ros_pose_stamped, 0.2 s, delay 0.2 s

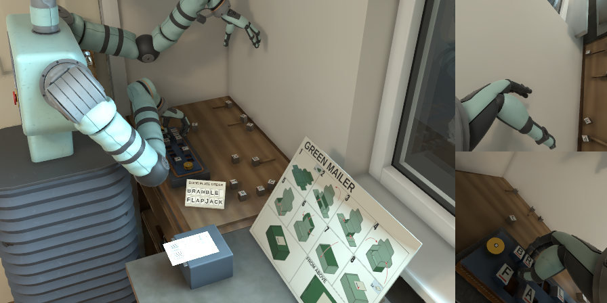R 362 64 69, 1 0 -100, 100 0 1, 28, tips 12 19 105, 20 60 105, 5 60 105. L 597 76 335, 18 12 -98, -81 58 -7, 81, tips 12 10 103, 20 -89 104, 5 -89 105. Base. Camera -42 -1314 933, 33 77 -55, 92 -39 0
right_pose: {position: {x: 0.3621, y: 0.0638, z: 0.0687}, orientation: {x: 0.707, y: 0.708, z: 0.005, w: 0.004}}
right_gripper: {position: 0.0279}
right_thumb: {thumb_x: 0.0125, thumb_y: 0.0193, thumb_z: 0.1047}
right_index: {index_x: 0.0204, index_y: 0.0597, index_z: 0.1053}
right_middle: {middle_x: 0.0049, middle_y: 0.0598, middle_z: 0.1051}
left_pose: {position: {x: 0.5973, y: 0.0764, z: 0.3347}, orientation: {x: -0.460, y: 0.881, z: 0.014, w: 0.108}}
left_gripper: {position: 0.0806}
left_thumb: {thumb_x: 0.0124, thumb_y: 0.0100, thumb_z: 0.1034}
left_index: {index_x: 0.0202, index_y: -0.0887, index_z: 0.1045}
left_middle: {middle_x: 0.0051, middle_y: -0.0892, middle_z: 0.1054}
base: {forward: 0.0000, left: 0.0000, turn_left: 0.000}

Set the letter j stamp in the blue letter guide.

right_pose: {position: {x: 0.3621, y: 0.0645, z: 0.0783}, orientation: {x: 0.710, y: 0.704, z: 0.009, w: 0.001}}
right_gripper: {position: 0.0303}
right_thumb: {thumb_x: 0.0126, thumb_y: 0.0180, thumb_z: 0.1047}
right_index: {index_x: 0.0204, index_y: 0.0605, index_z: 0.1053}
right_middle: {middle_x: 0.0049, middle_y: 0.0605, middle_z: 0.1051}
left_pose: {position: {x: 0.5971, y: 0.0765, z: 0.3348}, orientation: {x: -0.460, y: 0.881, z: 0.014, w: 0.108}}
left_thumb: {thumb_x: 0.0125, thumb_y: 0.0101, thumb_z: 0.1037}
left_index: {index_x: 0.0203, index_y: -0.0889, index_z: 0.1045}
left_middle: {middle_x: 0.0051, middle_y: -0.0900, middle_z: 0.1053}
base: {forward: 0.0000, left: 0.0001, turn_left: 0.000}
